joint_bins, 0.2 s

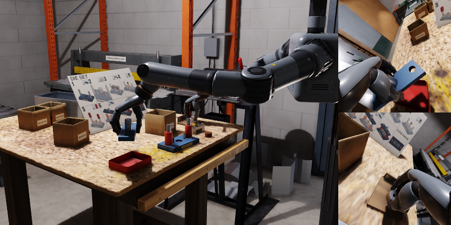R joints 32 67 -58 114 24 -75 94, 566 -276 35, 0 0 -100, 86 -50 0, 26, tips 17 24 124, 25 66 125, 6 67 125, -13 40 67. L joints 51 60 -40 70 -124 62 -151, 707 323 138, 0 0 -100, -98 -19 0, 48, tips 17 -13 124, 26 -78 125, 6 -77 125, -15 -77 121. Torso joints 785. Base. Camera 312 1459 499, 20 -95 -24, -98 -21 0

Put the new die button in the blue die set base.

128 128 128 128 128 128 128 24 129 147 123 127 122 125 128 122 124 128 128 126 128 128 128 128 128 128 128 87 128 128 128 128 128 128 128 128 128 128 128 128 128 128 128 128
